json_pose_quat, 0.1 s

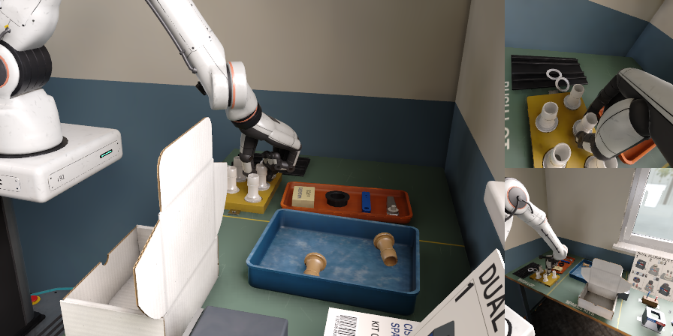R 545 193 46, -16 15 -98, 59 80 3, 10, tips 21 43 176, 22 87 178, 9 62 102, -14 58 90, -30 56 82. Base. Camera 866 -813 478, -30 88 -36, 95 33 0
{"arm": {"position": [0.545, 0.193, 0.046], "rotation": [0.100, -0.309, -0.944, -0.048], "gripper": 0.010, "thumb": [0.021, 0.043, 0.176], "index": [0.022, 0.087, 0.178], "middle": [0.009, 0.062, 0.102], "ring": [-0.014, 0.058, 0.090], "little": [-0.030, 0.056, 0.082]}, "base": [0.000, 0.000, 0.000]}

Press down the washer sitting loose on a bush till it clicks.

{"arm": {"position": [0.545, 0.193, 0.045], "gripper": 0.006, "thumb": [0.021, 0.046, 0.176], "index": [0.022, 0.085, 0.177], "middle": [0.009, 0.062, 0.098], "ring": [-0.014, 0.058, 0.087], "little": [-0.030, 0.056, 0.079]}}
